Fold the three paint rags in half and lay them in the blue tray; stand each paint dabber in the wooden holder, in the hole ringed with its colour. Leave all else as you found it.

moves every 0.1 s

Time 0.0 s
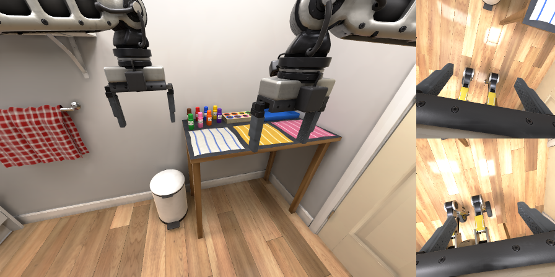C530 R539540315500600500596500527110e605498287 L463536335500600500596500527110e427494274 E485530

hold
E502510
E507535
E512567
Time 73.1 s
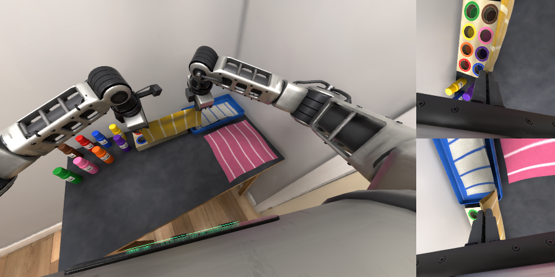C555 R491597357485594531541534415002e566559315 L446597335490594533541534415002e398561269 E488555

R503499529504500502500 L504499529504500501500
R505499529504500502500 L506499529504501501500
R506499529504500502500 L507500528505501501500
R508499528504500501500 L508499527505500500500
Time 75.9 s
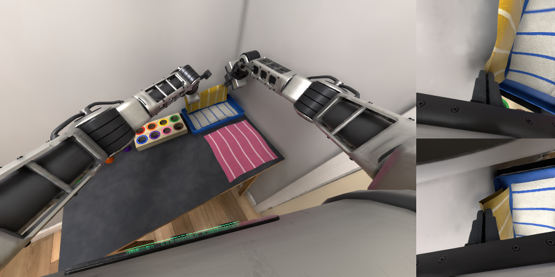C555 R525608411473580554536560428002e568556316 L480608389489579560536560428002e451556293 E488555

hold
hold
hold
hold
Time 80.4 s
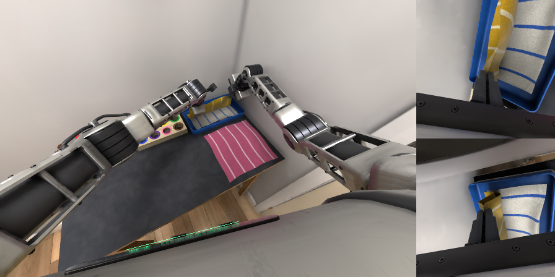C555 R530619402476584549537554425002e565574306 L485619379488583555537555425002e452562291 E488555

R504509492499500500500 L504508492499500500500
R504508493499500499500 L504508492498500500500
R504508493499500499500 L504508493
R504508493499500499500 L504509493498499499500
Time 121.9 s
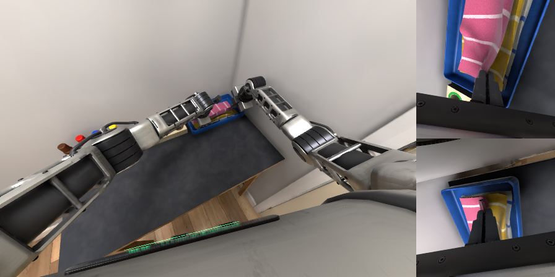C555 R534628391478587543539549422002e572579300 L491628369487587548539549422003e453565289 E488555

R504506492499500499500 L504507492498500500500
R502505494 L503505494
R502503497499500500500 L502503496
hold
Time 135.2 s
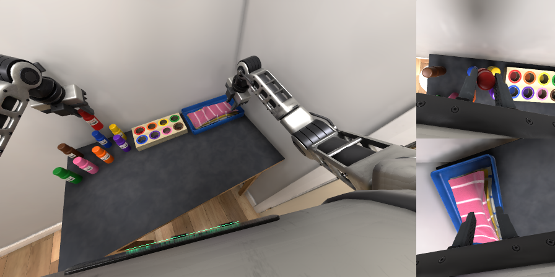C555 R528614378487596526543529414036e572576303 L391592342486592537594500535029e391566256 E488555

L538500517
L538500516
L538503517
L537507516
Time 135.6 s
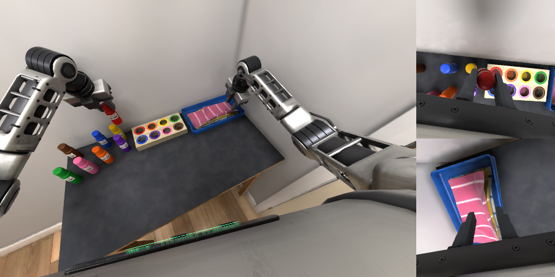C555 R528614378487596526543529414036e572576303 L410592351486592537594500535029e399568265 E488555

L530516513
L522525509
L512533505
L504534502
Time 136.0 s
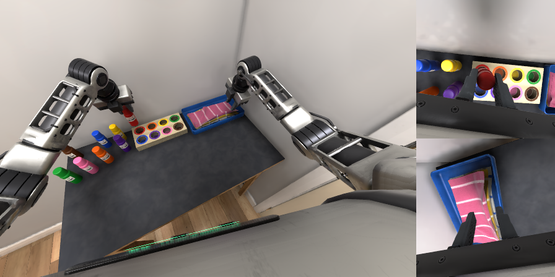C555 R528614378487596526543529414036e572576303 L420600355486592537594500535028e406572269 E488555

L500528500
L500519499
L500509499
hold
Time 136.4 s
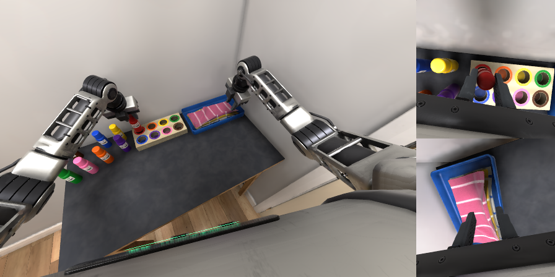C555 R528614378487596526543529414036e572576303 L420611355486592537594500535028e407575267 E488555

hold
L500500500
L499502500
L499504501
L499505500
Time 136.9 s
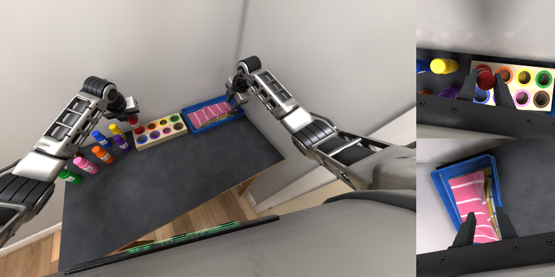C555 R528614378487596526543529414036e572576303 L420612355486592537594500535028e407575267 E488555

L500505500
L500505500
L501506500
L501506500
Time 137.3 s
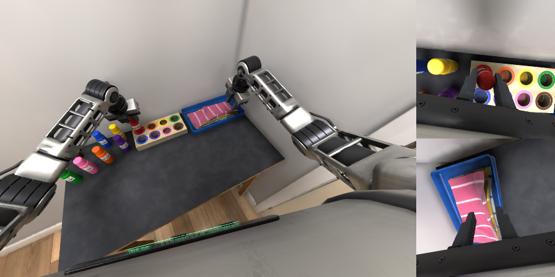C555 R528614378487596526543529414036e572576303 L420615355487592537594500535028e408575266 E488555

L500505500
L499505500
L500505500
L500505500
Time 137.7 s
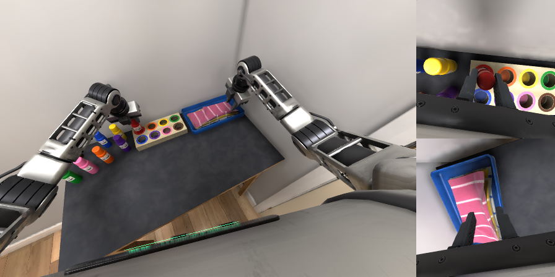C555 R528614378487596526543529414036e572576303 L420617355486592537594500535028e408576266 E488555

L500505500
L500506500
L500506500
L500505500
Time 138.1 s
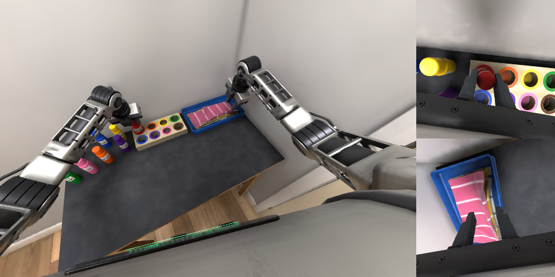C555 R528614378487596526543529414036e572576303 L420619355486592537594500535028e409577266 E488555

L500507499
L500500500
hold
hold
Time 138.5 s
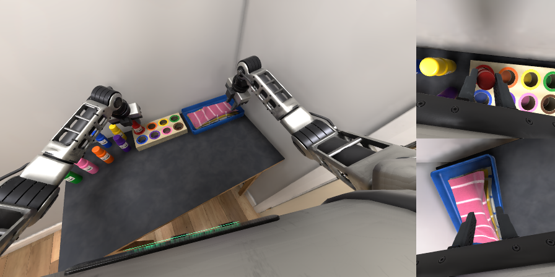C555 R528614378487596526543529414036e572576303 L420619355486592537594500535028e409577265 E488555

hold
hold
hold
L501500499500500500518
hold
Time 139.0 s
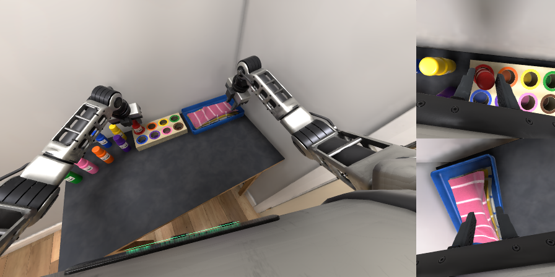C555 R528614378487596526543529414036e572576303 L420619355486592537594500535046e409577265 E488555

L500500500
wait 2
L500500500
L500497499
L501491497
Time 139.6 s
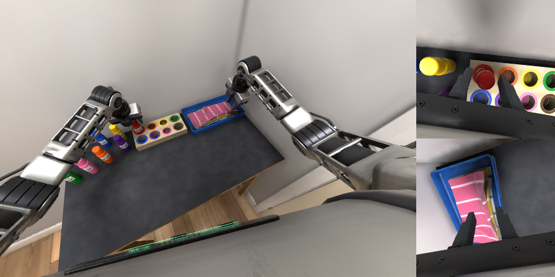C555 R528614378487596526543529414036e572576303 L420619355486592537594500535046e409577265 E488555

L501481491
L500471484499500500500
L495472477
L488481471
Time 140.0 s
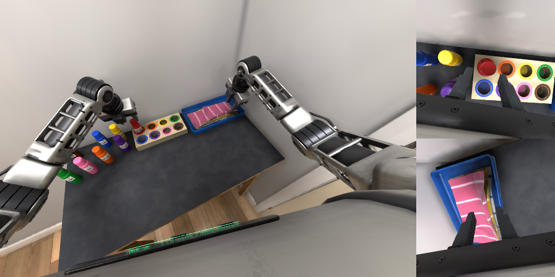C555 R528614378487596526543529414036e572576303 L419608349486592537594500535046e404576262 E488555

L479491466
L473496463
L472499463
L473502463
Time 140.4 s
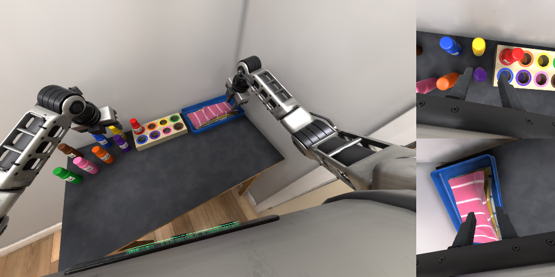C555 R528614378487596526543529414036e572576303 L409606333486592536594500535046e394575247 E488555

L474505464
L475508466
L479509472
L486507481
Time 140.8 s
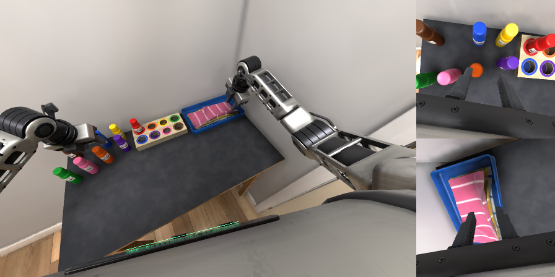C555 R528614378487596526543529414036e572576303 L399609319487592536594500535046e386570230 E488555

L492504490
L496501496
hold
hold
hold
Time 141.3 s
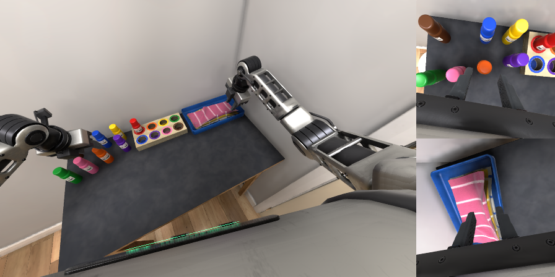C555 R528614378487596526543529414036e572576303 L397609316487592536594500535046e385568227 E488555

L500503501
L499505502
L498509503
L498512505
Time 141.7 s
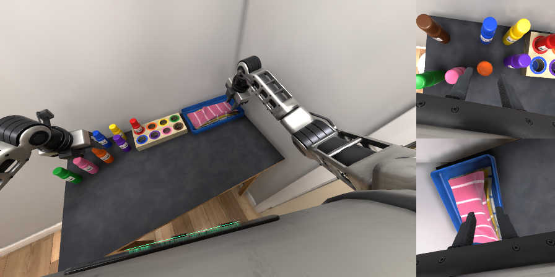C555 R528614378487596526543529414036e572576303 L396612317486592536594500535046e385569227 E488555

L498515505
L497515506501499500500
L497515506
L498514505500500500500
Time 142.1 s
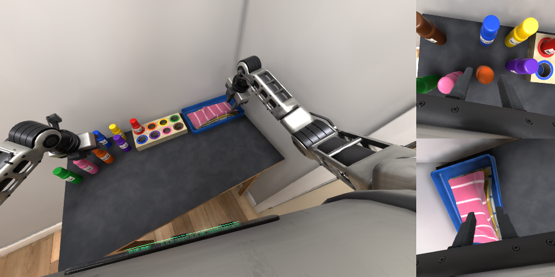C555 R528614378487596526543529414036e572576303 L395618319486592537593500536046e387572228 E488555

L498510504
L499506502
L500502501
hold
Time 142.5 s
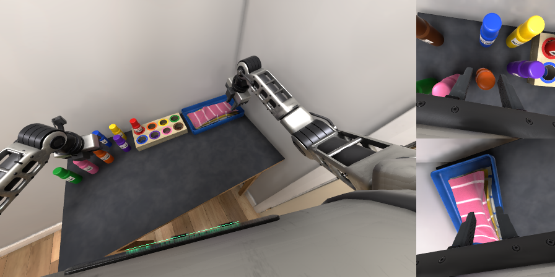C555 R528614378487596526543529414036e572576303 L395621320486592537594500535046e388573229 E488555

L500500500500500500495
hold
L500500500500500500495
L500500500500500500495
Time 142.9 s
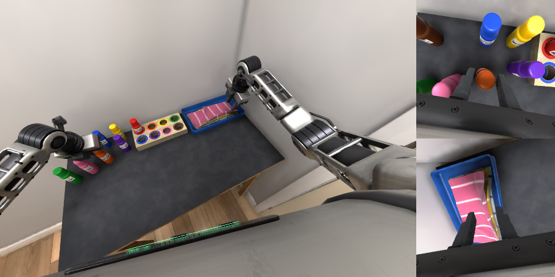C555 R528614378487596526543529414036e572576303 L395621320486592537594500535039e388573229 E488555

L500500500500500500495
L500500500500500500495
L500500500500500500495
L500500500500500500495
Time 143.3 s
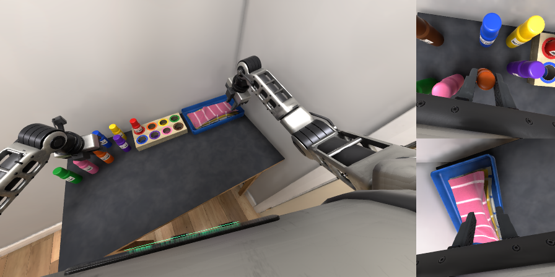C555 R528614378487596526543529414036e572576303 L395621320486592537594500535029e388573229 E488555

hold
L500500500500500500495
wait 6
L500492500
L500483500
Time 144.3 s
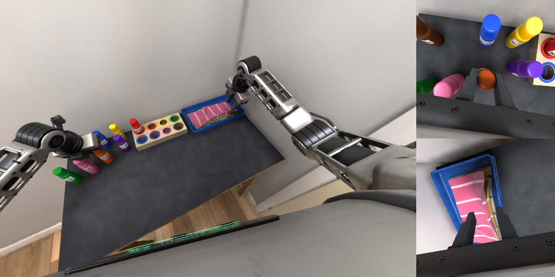C555 R528614378487596526543529414036e572576303 L395620320486592536594500535029e388573229 E488555

L500470501
L500461501
L500459500e491485506
L500463500e492486507
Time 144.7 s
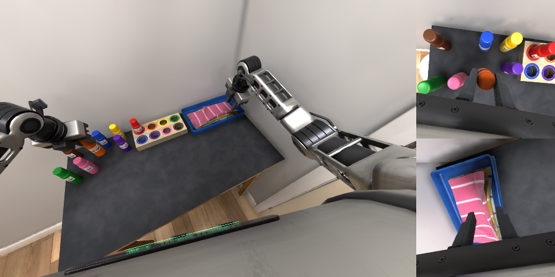C555 R528614378487596526543529414036e572576303 L395603320486592537594500535029e385568231 E488555

L501468501
L504473504
L513479515
L524485525
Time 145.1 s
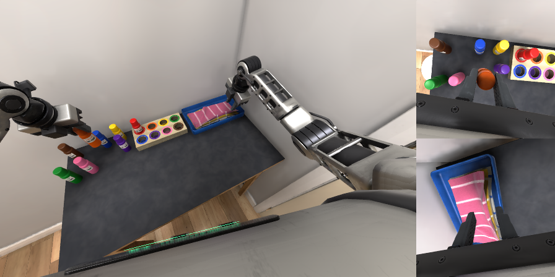C555 R528614378487596526543529414036e572576303 L399592325486592536594500535029e385566238 E488555

L528491530
L527497530
L527500529
L528500529
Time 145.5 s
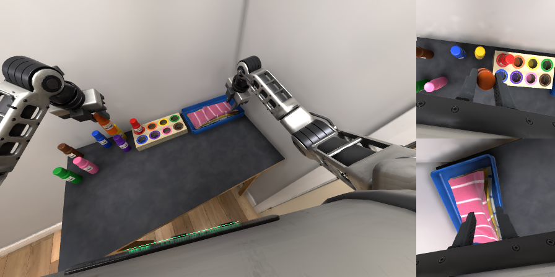C555 R528614378487596526543529414036e572576303 L410591337486592536594500535029e393569254 E488555

L528500530
L528500530
L527500529
L527500529
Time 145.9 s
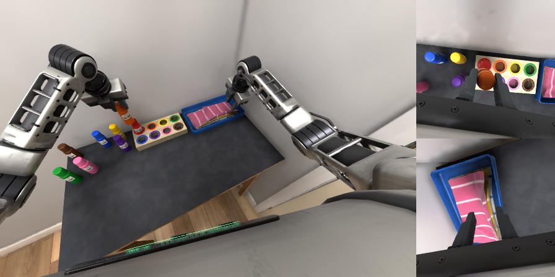C555 R528614378487596526543529414036e572576303 L422591350486592536594500535029e403569268 E488555

L527504529
L526510528
L520519521
L512526513
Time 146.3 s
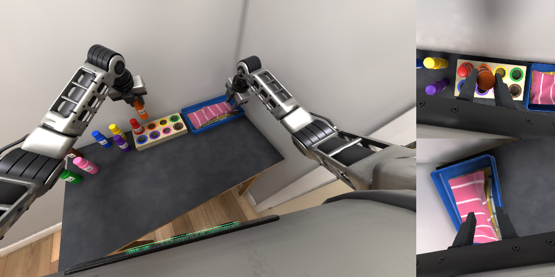C555 R528614378487596526543529414036e571576303 L432597361486592536594500535029e413568277 E488555

L505532506
L502534501
L500528499
L500519499
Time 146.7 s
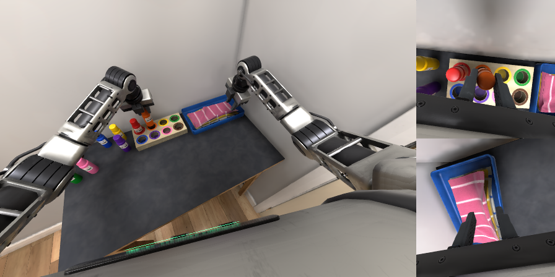C555 R528614378487596526543529414036e572576303 L433609362486592536594500535029e416572275 E488555

L500509500
hold
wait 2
L500501500
L500503500
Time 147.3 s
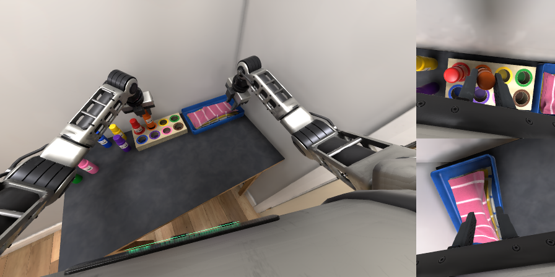C555 R528614378487596526543529414036e572576303 L433611362486592537594500535029e416573275 E488555

L500504500
L500505500
L500505500
L500505500
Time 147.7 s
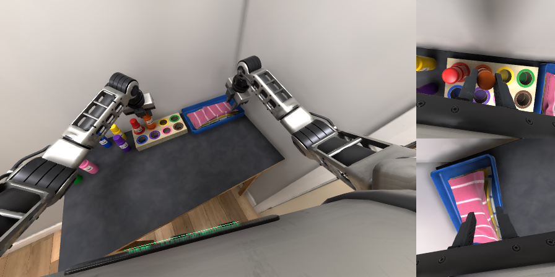C555 R528614378487596526543529414036e572576303 L433614362486592536594500535029e416574274 E488555

L500505500
L500506500
L500506500
L500506499
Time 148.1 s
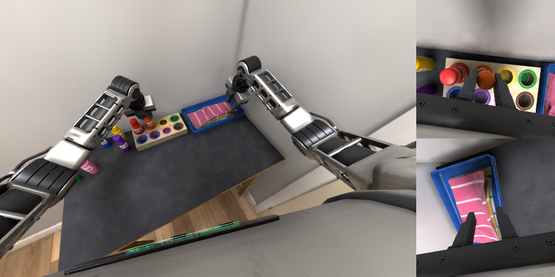C555 R528614378487596526543529414036e572576303 L433616362486592536594500535029e417574274 E488555

L500505499
L500505500
L500505500
L500506500
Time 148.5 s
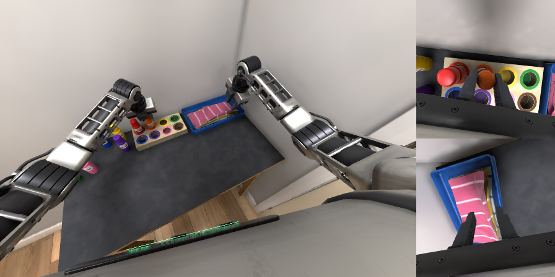C555 R528614378487596526543529414036e572576303 L433618362486592536594500535029e417575274 E488555

L500504500
hold
hold
L500502500500500500517
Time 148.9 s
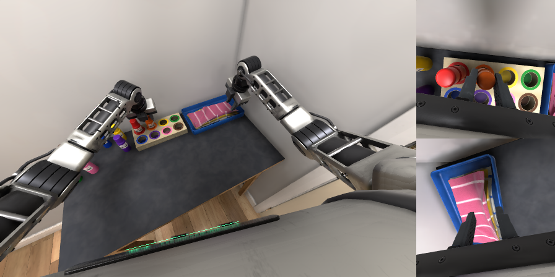C555 R528614378487596526543529414036e572576303 L433619362486592537594500535031e417575274 E488555

hold
hold
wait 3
L501496499
L502490496
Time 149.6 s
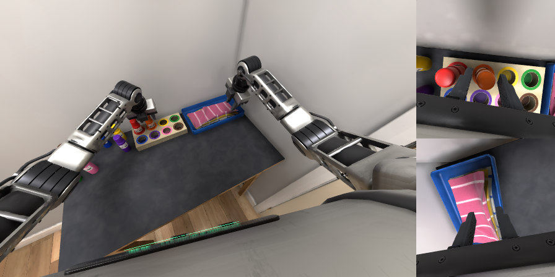C555 R528614378487596526543529414036e572576303 L433619362486592537594500535046e417576273 E488555

L500480491e490495498
L497469486
L487469483
L472482482
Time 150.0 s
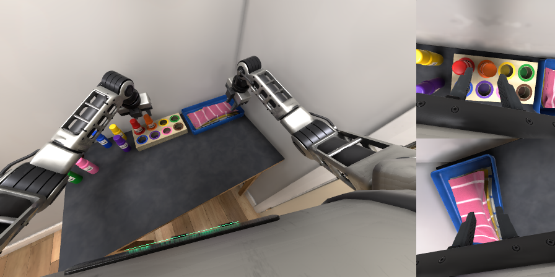C555 R528614378487596526543529414036e572576303 L432609357486592537594500535046e411574271 E488555

L459494482
L454499483
L455503483
L457508483
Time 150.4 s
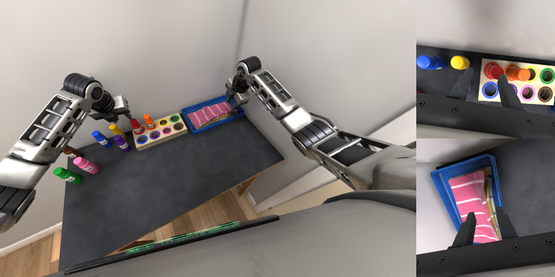C555 R528614378487596526543529414036e572576303 L412607348486592537594500535046e400573261 E488555

L464509486
L475508491
L487505495
L495502498
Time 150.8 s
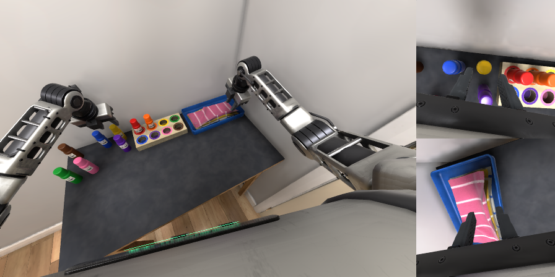C555 R528614378487596526543529414036e572576303 L401610344486592537594500535046e395572254 E488555

hold
hold
L500502501
L500505502
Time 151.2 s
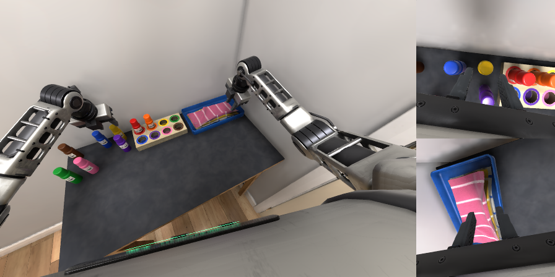C555 R528614378487596526543529414036e572576303 L401611344486592537594500535046e395572254 E488555

L499508504
L498512506
L498513506
L498514506
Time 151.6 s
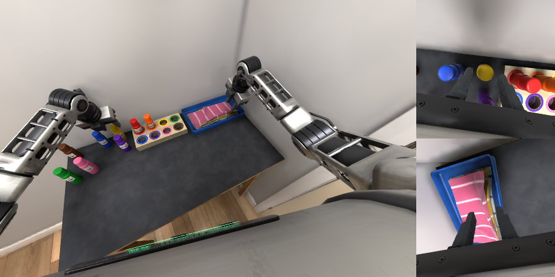C555 R528614378487596526543529414036e572576303 L400616346486592537594500535046e397573255 E488555

L498514506
L498513506
L498509504
L499506502
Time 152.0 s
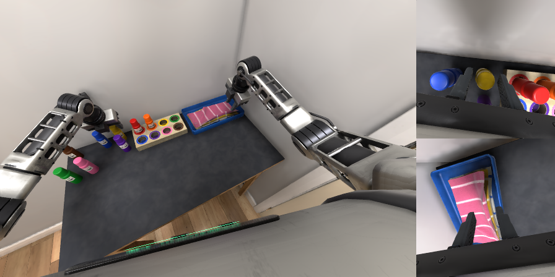C555 R528614378487596526543529414036e572576303 L399621348486592537594500535046e399574257 E488555

hold
L500501500
L500500500499500500495
hold
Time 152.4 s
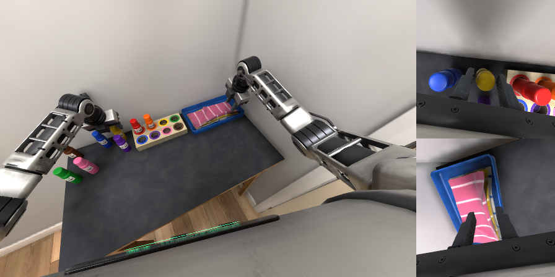C555 R528614378487596526543529414036e572576303 L399621349486592536594500535041e399574257 E488555

L500500500500500500495
L500500500
L500500500500500500495
hold
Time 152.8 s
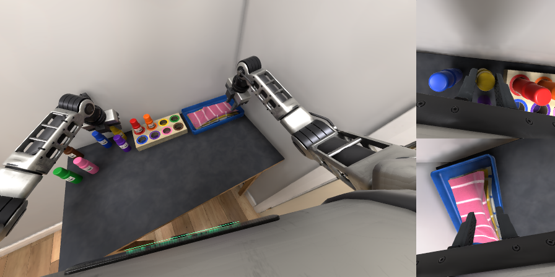C555 R528614378487596526543529414036e572576303 L399621349486592536594500535031e399574257 E488555

L500500500500500500495
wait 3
L500500500500500500495
hold
hold
L500493500
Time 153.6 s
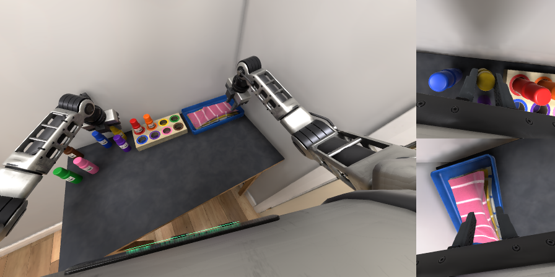C555 R528614378487596526543529414036e572576303 L399621349486592536594500535029e399574257 E488555

L500485500
L500473500
L500465500
L500462500e491486504
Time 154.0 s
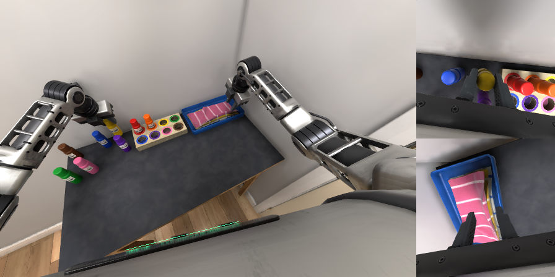C555 R528614378487596526543529414036e572576303 L399609349486592536594500535029e397572258 E488555

L500463500501501500500
L500465501
L504468502500500500500
L515473506
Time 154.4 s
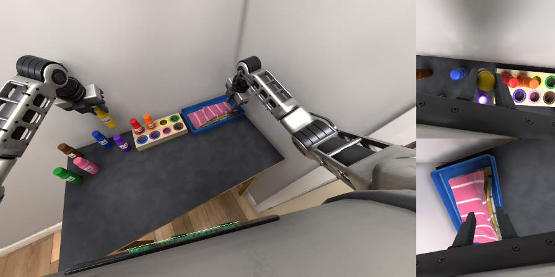C555 R528614378487596526543529414036e572576303 L400596349486592537594500535029e395566261 E488555

L527479511
L532488513
L533496514
L536500514
